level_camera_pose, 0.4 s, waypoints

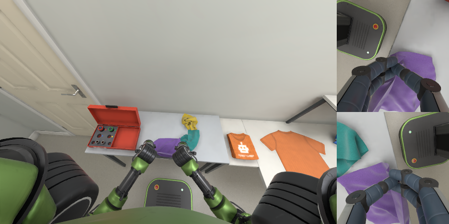R 83 796 217, 0 100 0, -22 0 -97, 0, tips 0 -1 142, 12 2 144, -12 1 145. L -118 800 229, 1 100 -1, -21 1 98, 0, tips 0 6 145, 12 -1 147, -12 -2 147. Base. Camera 881, 0 81 59, 100 0 0
R521699304500600500478500403000t500500500i500500500m500500500 L471700307501600499479501598000t500500500i500500500m500500500 B500500500

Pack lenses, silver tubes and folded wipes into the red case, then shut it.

R522696321500600500478500403000t500517489i500486492m500484491 L471698322501600500479501598000t500484492i500513493m500513493
